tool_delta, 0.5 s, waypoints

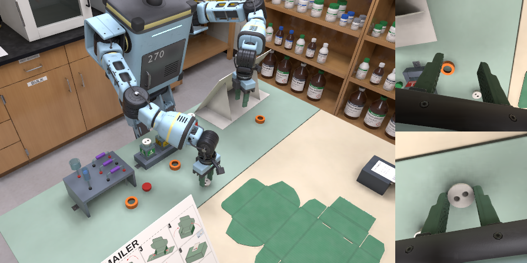R 50 1019 879, 0 100 0, -68 0 -74, 36. L 205 838 1185, 0 100 0, 43 0 -90, 50. Base. Camera 1044, 1 65 76, 100 -2 0

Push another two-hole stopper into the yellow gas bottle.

R481499470501499500464 L500500500500499501500 B500500500
